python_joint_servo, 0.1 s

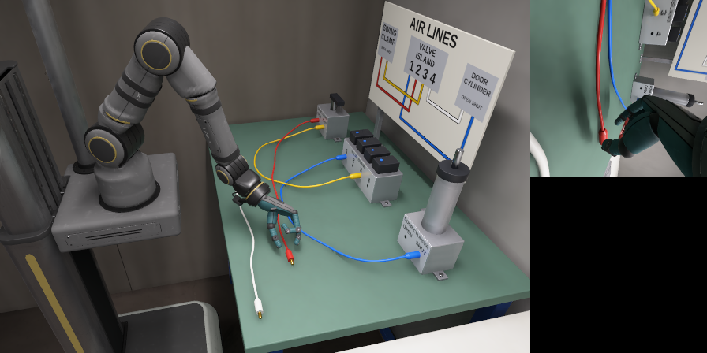R joints 25 28 9 137 38 -48 -78, 420 -204 29, -1 -76 -65, 100 -1 0, 18, tips 13 18 105, 12 61 105, 5 36 62. Torso joints 576. Base. Camera 237 -800 655, 17 80 -58, 98 -21 0
arm.servo_j([0.432, 0.490, 0.165, 2.395, 0.664, -0.842, -1.360])
arm.gripper.move(0.018)
arm.move_thumb(0.013, 0.018, 0.105)
arm.move_index(0.012, 0.061, 0.105)
arm.move_middle(0.005, 0.036, 0.062)
torso.move(0.576)
base.move(0.000, 0.000, 0.000)

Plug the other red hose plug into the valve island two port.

arm.servo_j([0.465, 0.552, 0.143, 2.367, 0.581, -0.858, -1.316])
arm.move_index(0.013, 0.060, 0.105)
